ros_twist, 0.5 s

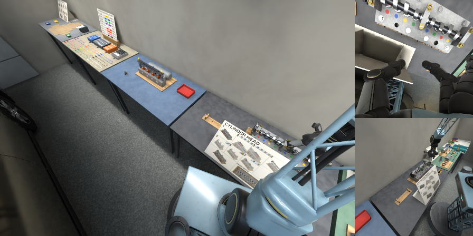R 459 -290 272, 1 0 -100, -3 -100 0, 42, tips 0 -34 176, 30 124 157, 0 32 178, -30 124 157. Base. Camera 8 229 937, 54 20 -82, 35 -94 0

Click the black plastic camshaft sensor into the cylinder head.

twist: {linear: {x: -0.193, y: -0.152, z: -0.054}, angular: {x: 0.01, y: 0.00, z: -1.35}}
gripper: {position: 0.041}
thumb: {thumb_x: 0.000, thumb_y: 0.000, thumb_z: 0.000}
index: {index_x: 0.000, index_y: 0.000, index_z: 0.000}
middle: {middle_x: 0.000, middle_y: 0.000, middle_z: 0.000}
ring: {ring_x: 0.000, ring_y: 0.000, ring_z: 0.000}
cmd_vel: {linear: {x: 0.000, y: 0.000}, angular: {z: 0.000}}
